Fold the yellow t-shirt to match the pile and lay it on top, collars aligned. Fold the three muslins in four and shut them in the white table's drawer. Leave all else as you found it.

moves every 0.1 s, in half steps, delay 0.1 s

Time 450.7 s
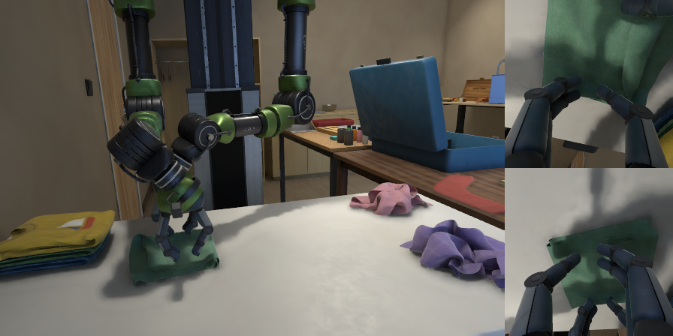C514 R461582396500600500402500478022t500480645i512519647m488519647e423516475 L451582423500600500411500455022t500520645i512481647m488481646e528517491

hold
hold
hold
hold
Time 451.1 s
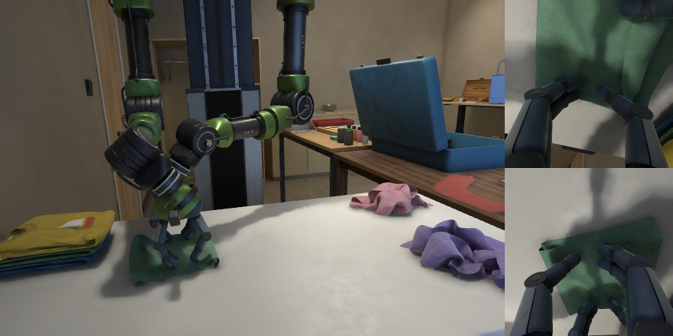C514 R460584395500600500402500478022t500480645i512519647m488519647e423516475 L450584422501600500411501455022t500520645i512481647m488481646e527517490

hold
hold
R486498497 L489498499
R470498493 L477498497
R455498491 L467498494
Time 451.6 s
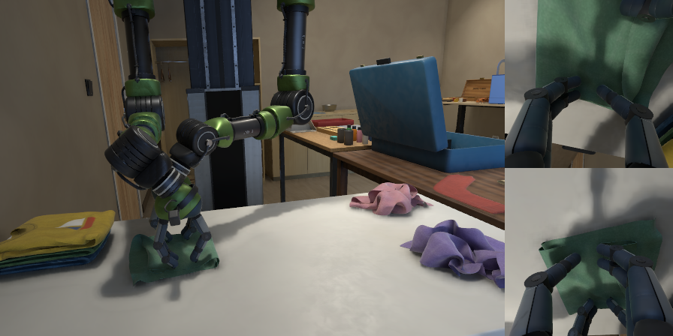C514 R459584395500600500402500478022t500480645i512519647m488519647e423516475 L450584422501600500411500455022t500520645i512481647m488481646e527517489

R452500489 L464500495
R451500491 L462500494
R452500489 L464498495
R452498489 L465498493
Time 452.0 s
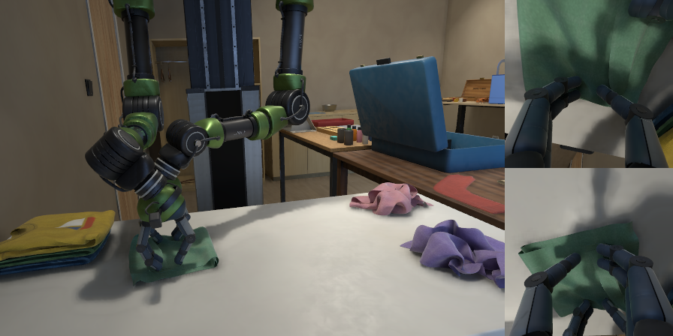C514 R451584393500600500402500478022t500480645i512519647m488519647e422516474 L444584421501600500411501455022t500520645i512481647m488481646e523517486

R452498489 L467498494
R454498490 L467498494499500502500
R454498490 L469498495
R458498490 L471498496
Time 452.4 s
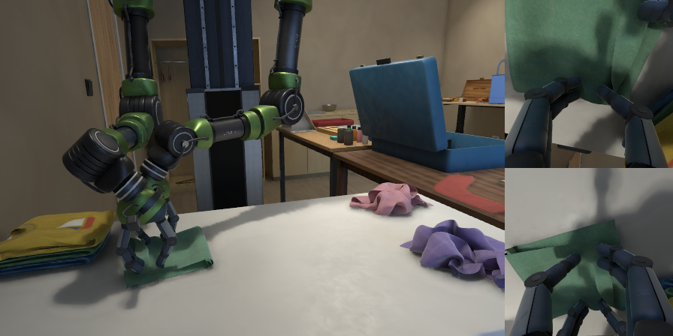C514 R442584391500600500402500478022t500480645i512519647m488519646e421516473 L437584420501600500411500455022t500520645i512481647m488481646e518516483

R463500490 L472500497
R468500493 L475498496
R471498494 L481500497
R476498494 L486498497
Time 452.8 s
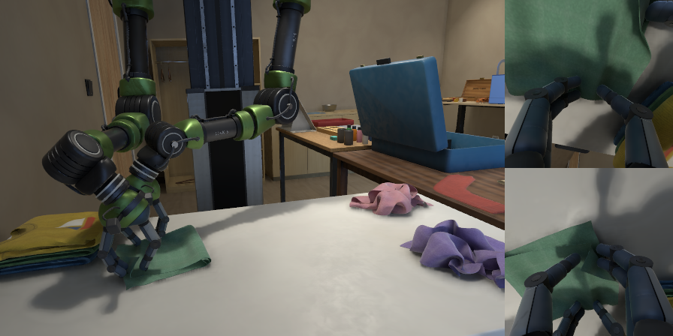C514 R435585389500600500402500478022t500480645i512519647m488519646e420516471 L432584419500600500411500455022t500520645i512481647m488481646e515515480

R483498494 L489498499
R489498495 L493498501
R496496498 L497496501
R500490500 L499490502
